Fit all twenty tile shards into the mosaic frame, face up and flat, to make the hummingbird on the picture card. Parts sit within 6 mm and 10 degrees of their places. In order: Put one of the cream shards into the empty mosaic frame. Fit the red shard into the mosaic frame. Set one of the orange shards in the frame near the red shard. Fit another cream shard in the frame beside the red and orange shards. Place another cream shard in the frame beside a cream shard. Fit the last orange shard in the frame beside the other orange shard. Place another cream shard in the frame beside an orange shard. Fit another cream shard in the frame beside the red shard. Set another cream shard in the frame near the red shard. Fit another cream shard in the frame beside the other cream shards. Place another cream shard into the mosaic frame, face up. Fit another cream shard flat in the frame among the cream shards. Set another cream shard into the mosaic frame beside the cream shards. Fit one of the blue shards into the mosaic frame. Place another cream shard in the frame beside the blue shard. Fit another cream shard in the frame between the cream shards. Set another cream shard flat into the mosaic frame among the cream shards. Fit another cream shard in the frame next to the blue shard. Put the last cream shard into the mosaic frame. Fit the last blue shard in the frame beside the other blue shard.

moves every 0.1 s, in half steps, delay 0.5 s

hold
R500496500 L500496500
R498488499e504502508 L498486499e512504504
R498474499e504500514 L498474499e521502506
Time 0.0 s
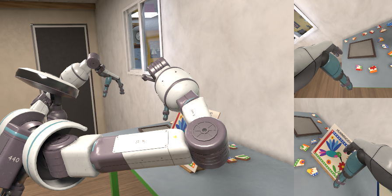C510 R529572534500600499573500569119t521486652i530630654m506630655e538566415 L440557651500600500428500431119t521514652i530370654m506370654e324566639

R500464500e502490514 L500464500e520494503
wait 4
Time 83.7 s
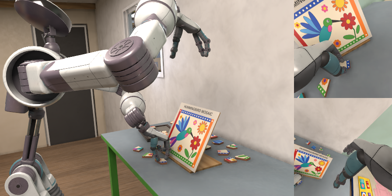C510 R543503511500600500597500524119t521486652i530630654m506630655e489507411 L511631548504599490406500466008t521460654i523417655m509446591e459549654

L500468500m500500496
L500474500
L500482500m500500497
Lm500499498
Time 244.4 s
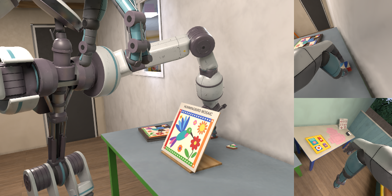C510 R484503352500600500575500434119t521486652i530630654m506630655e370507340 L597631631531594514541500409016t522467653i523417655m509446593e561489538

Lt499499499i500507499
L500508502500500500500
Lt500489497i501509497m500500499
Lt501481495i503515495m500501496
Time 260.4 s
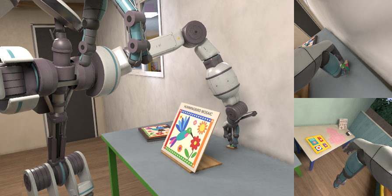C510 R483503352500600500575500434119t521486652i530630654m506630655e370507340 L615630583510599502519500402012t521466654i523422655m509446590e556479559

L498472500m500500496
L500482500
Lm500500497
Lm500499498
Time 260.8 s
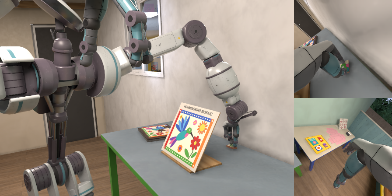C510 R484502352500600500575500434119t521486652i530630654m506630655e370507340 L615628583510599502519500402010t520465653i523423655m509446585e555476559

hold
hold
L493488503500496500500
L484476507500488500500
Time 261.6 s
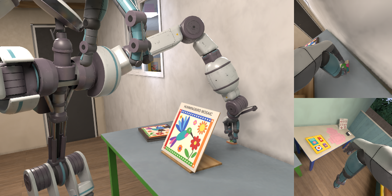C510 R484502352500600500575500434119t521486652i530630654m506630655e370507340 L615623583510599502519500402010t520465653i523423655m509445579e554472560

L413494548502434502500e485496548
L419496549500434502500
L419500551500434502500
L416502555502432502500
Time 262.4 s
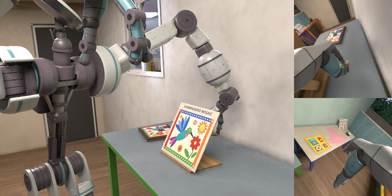C510 R484502352500600500575500434119t521486652i530630654m506630655e369507340 L588614598508599509578499438010t520465653i523423655m509445579e546464577

L428500564500434502500e469502554
L430500564500432502500
L429500568500432502500
L431500570500434502500
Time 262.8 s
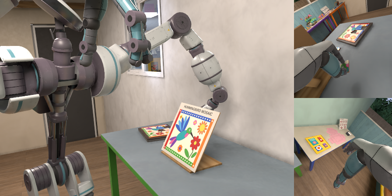C510 R484503352500600500575500434119t521486652i530630654m506630655e369507340 L570614610503599511598499482010t520465653i523423655m509445579e539464590

L434500571500434502500
L436500572500434502500
L438500574500436500500
L437498576502436500500
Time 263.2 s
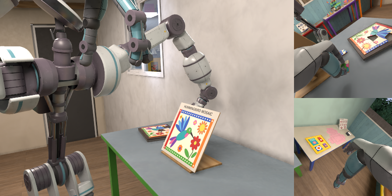C510 R484502352500600500575500434119t521486652i530630654m506630655e369507340 L556614621497599511597500525010t520465653i523423655m509445579e534464599

L439500578502434500500
L441502579500434500500
L444502582500436500500
L447506580500440500500
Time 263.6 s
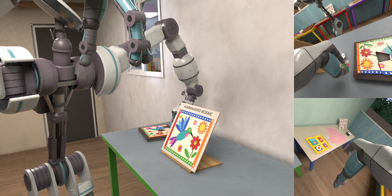C510 R484503352500600500575500434119t521486652i530630654m506630655e369507340 L540614638491599508569501573010t520465653i523423655m509445579e525466612

L453516569500448500500
L463524555500458500500
L477530538500472498500
L487530522500484498500
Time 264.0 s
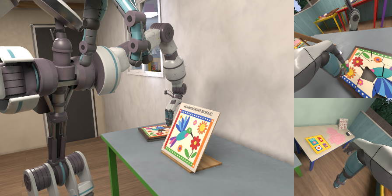C510 R484503352500600500575500434119t521486652i530630654m506630655e369507340 L528614652488599504532500595010t520465653i523423655m509445579e521469618

L494524507
L498516502502498500500t503482495i503517495m500499499
L500508500t502487497i502511497
Lt502489498i501509498
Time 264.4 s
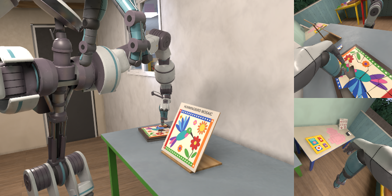C510 R484502352500600500575500434119t521486652i530630654m506630655e369507340 L518617667487599498493501600010t520464653i523423655m509445579e518479626

Li501509497
hold
hold
L500502498
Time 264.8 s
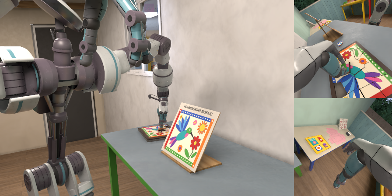C510 R484502352500600500575500434119t521486652i530630654m506630655e370507340 L516622670487599497485501599011t520464653i524423655m509444579e518485628

L501506496500498502500
L501506496
L500506498
L500508500
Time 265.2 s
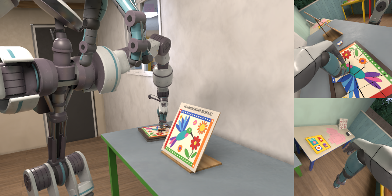C510 R484502352500600500575500434119t521486652i530630654m506630655e370507340 L516623670487599497486501599011t520464654i524422655m509444578e518485628

L500510500
L500508500
L500506502
L500506502
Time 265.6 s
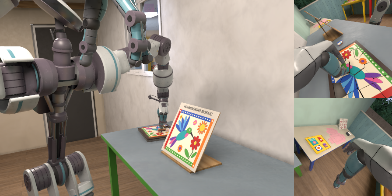C510 R484503352500600500575500434119t521486652i530630654m506630655e370507340 L517624669487599497485501599011t520464654i524422655m509444578e518485628

hold
L500502500
hold
hold
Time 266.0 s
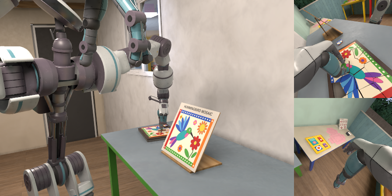C510 R484502352500600500575500434119t521486652i530630654m506630655e370507340 L517626669487599497485501599011t520464654i524422655m509444578e519487628

hold
L500502500t502491498i501508498m500501501
Lt501498499i500501499m500502504
Lt501504499i499493499m500500508
Lt501507500i499491500m500501508
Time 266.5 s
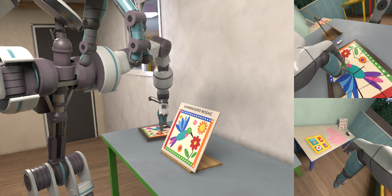C510 R484503352500600500575500434119t521486652i530630654m506630655e370507340 L516626669487599497485501599011t520464654i524422655m509444578e519488628

L500496500t500507500i498491500
L500490500i499496500m500500503
L500484500m500500503
L500480500
L498486500m500500503
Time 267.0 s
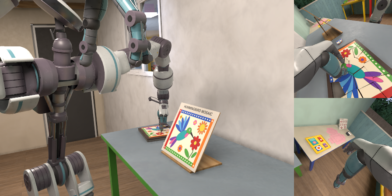C510 R484502352500600500575500434119t521486652i530630654m506630655e370507340 L516627669487599497485501599016t521467653i523417654m509445586e519488629

Lm500500503
hold
hold
L502492492t500497500i500502500
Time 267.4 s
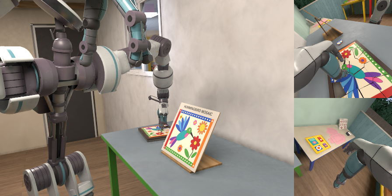C510 R484502352500600500575500434119t521486652i530630654m506630655e370507340 L516624669487599497485501599022t521471653i522413654m509446589e519486628

L503484480500498502500t500495500i500504500
L506476454499492504500
L508476428499488504500t500496500i500504500
L511484406499484504500t500499500i500502500
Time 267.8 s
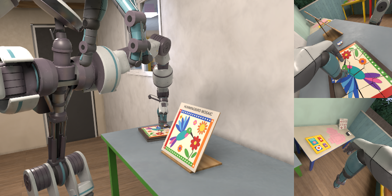C510 R484503352500600500575500434119t521486652i530630654m506630655e370507340 L516623669487599497485501599022t521471653i522413654m509446593e518485628

L512492392499482506500t501493498i501507498m500500498
L511498388498482508500t500499500i500501500m499500500
L511500388496482507500t500496499i500504499m499500500
L513502390497482505500t500492498i501509498m500500497
